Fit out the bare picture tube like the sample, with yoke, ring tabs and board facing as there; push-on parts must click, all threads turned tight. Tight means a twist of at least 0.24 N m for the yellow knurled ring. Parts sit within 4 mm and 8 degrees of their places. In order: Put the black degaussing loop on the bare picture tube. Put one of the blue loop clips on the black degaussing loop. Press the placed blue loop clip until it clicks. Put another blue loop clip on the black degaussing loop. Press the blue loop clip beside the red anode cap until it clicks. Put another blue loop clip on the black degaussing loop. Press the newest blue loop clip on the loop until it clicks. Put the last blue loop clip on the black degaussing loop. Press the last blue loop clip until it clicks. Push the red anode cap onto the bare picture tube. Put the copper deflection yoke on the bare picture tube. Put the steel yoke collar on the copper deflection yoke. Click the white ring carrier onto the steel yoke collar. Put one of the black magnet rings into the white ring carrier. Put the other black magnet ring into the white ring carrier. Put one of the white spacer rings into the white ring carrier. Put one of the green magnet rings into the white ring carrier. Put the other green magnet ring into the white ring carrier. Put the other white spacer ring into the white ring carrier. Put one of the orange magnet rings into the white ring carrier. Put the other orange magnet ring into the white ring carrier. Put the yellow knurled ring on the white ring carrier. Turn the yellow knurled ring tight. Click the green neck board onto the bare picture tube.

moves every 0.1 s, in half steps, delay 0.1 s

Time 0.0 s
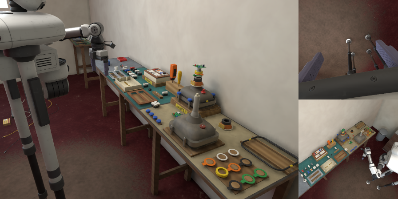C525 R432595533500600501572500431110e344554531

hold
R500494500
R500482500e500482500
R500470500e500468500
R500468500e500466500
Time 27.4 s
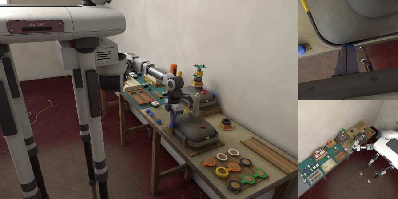C525 R534653496501600500546500411000e472585561

R495494499
R495486499499500503538
hold
hold
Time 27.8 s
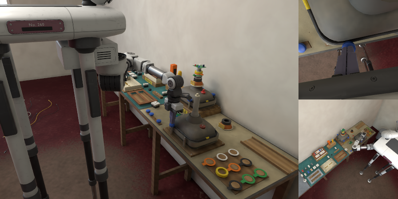C525 R533652496500600500546500411000e472584561

hold
hold
hold
hold
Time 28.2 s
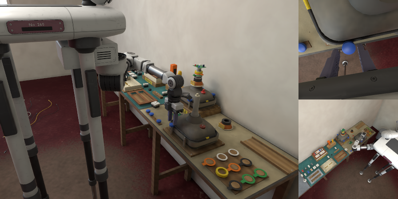C525 R533652496499600500546500411038e472584561

hold
R500502500
R500512500
R500520500
R502516499
R500510500
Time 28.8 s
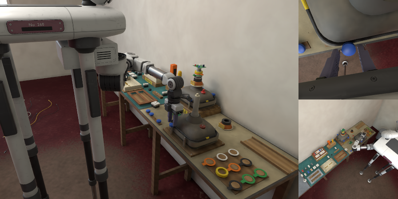C525 R533654496499600500546500411038e472585561

hold
hold
R500500500500500500479
hold
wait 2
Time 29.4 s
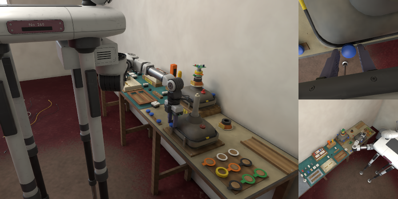C525 R533655496499600500546500411038e472586561

hold
hold
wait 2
R498496501
R498494501
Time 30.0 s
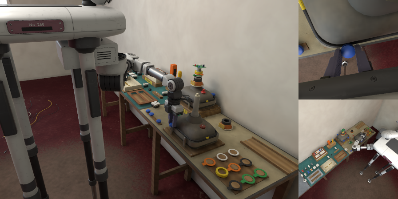C525 R533655495499600500546500411028e472586561

hold
hold
hold
R499496503500500500510
R498500501
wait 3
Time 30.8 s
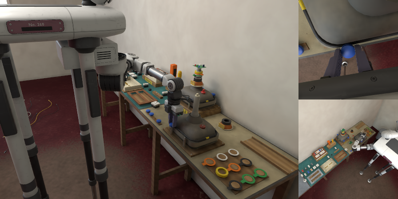C525 R533655495500600500546500411028e472586561

hold
hold
hold
R499478503
R494458513500500500503
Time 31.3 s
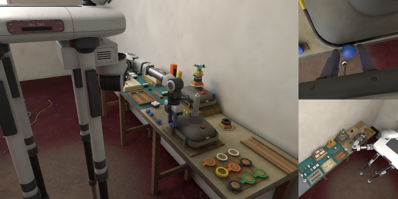C525 R533655496499600500546500411038e472586561

R479464543e440480509
R466486575e399494507
R455512595
R452528602
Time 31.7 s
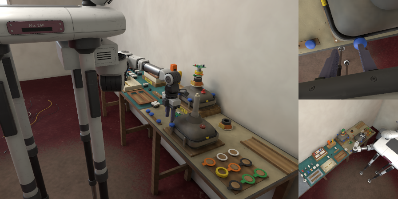C525 R529649504500600500546500411041e460582562

R451534597
R458532589502500499500
R471532560
R485530533
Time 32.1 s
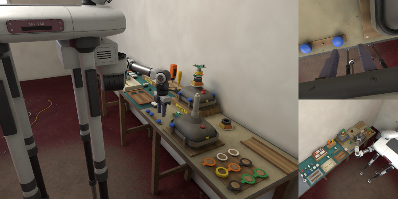C525 R518655525500600499546500411041e437582559

R494520513500500500500
hold
hold
hold
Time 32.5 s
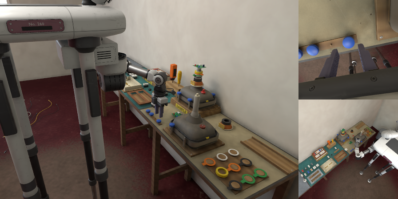C525 R516659529500600500546500411041e433583558

hold
hold
R502498499
hold
R503500501
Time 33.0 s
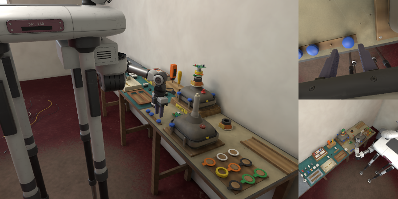C525 R516659529500600500546500411041e433583558

hold
R500500500
R500502500
R500514500
R500530500
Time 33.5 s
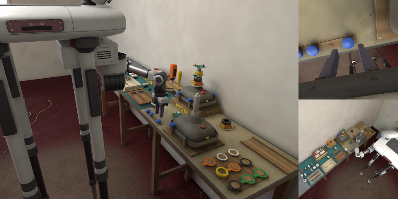C525 R517659529500600500546500411041e433583559

R500538500e502528499
R500538500
R500534500
R500526500
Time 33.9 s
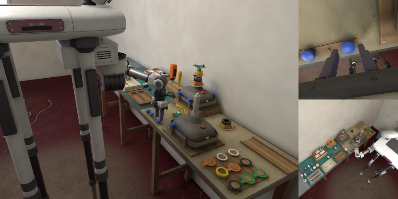C525 R517667529500600500546500411041e434588558

R500516500
hold
hold
R500498500500500500477
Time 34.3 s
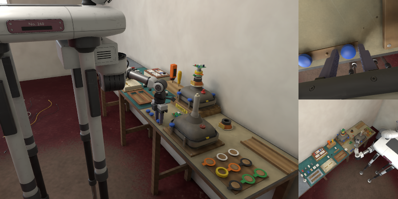C525 R517670529500600500546500411041e434590558

hold
hold
hold
hold
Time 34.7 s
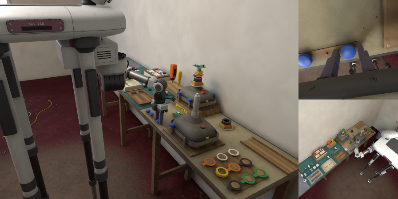C525 R517670529500600500546500411030e434590558

hold
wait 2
R500480500
R503454501
R516430504
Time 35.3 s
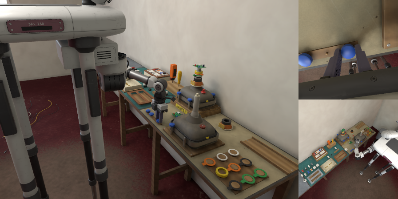C525 R517669529500600500546500411028e434589558

R537420508e531464509
R568430512e560476515
R593448518
R608462516
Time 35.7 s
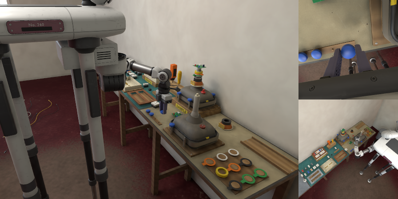C525 R525653531500600500546500411028e441582560

R615470508
R614472492
R610474478
R607472461
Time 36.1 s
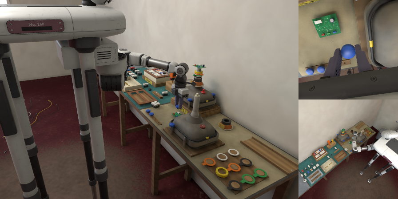C525 R548646532499600500546500411028e464579562

R600474449
R591482445
R578494451
R549514468
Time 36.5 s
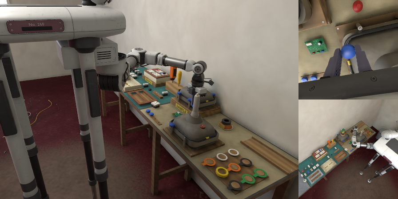C525 R570641523500600500546500411028e487577558

R521530485
R505524497
hold
hold
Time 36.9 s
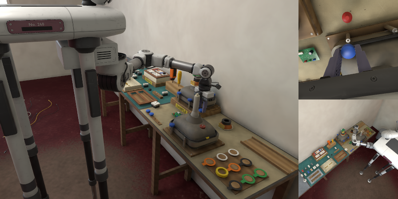C525 R577645518500600500546500411028e495579555

hold
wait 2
R502514499e503516501
R502530499499500503500
R500536500
